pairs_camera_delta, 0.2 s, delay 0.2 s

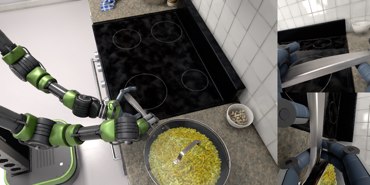R 66 113 971, 60 -26 76, 37 -74 -56, 0, tips 0 -10 146, 12 -5 142, -12 -5 142. L -4 35 1006, 87 -36 34, 45 87 -21, 95, tips 0 58 144, 12 -52 147, -12 -56 146. Camera 1901, 1 -55 -84

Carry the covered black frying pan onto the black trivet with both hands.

R: position x=+11 y=+25 z=-17 rotation rx=-0.7 ry=+0.1 rz=+1.2 grip=+1 thumb thumb_x=+0 thumb_y=+29 thumb_z=-16 index index_x=+0 index_y=-8 index_z=-5 middle middle_x=+0 middle_y=-8 middle_z=-6 | L: position x=+16 y=+21 z=-13 rotation rx=-1.5 ry=+4.6 rz=-1.1 grip=-15 thumb thumb_x=+0 thumb_y=-4 thumb_z=+1 index index_x=+0 index_y=-1 index_z=+0 middle middle_x=+0 middle_y=+4 middle_z=+1
